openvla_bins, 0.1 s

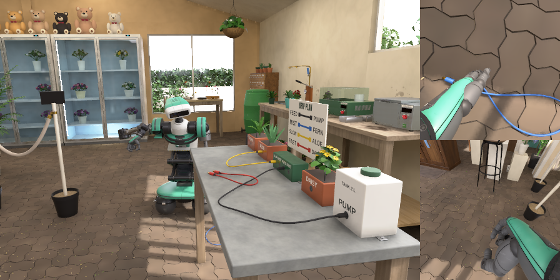R -610 95 2362, 20 95 -24, -98 20 0, 13, tips 17 27 107, 17 67 108, 6 43 75, -10 40 66, -21 39 60. L 35 715 2641, -22 78 -58, -54 -59 -60, 33, tips 56 -104 74, 27 -143 96, 4 -160 93, -17 -143 99, -40 -123 85. Base. Camera 1324, -2 -98 -21

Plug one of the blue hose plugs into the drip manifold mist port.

128 128 128 128 128 128 35 128 128 128 128 128 128 128 128 128 128 128 128 128 128 128 128 128 128 128 128 128 48 128 128 128 128 128 128 128 128 128 128 128 128 128 128 128 128 128 128
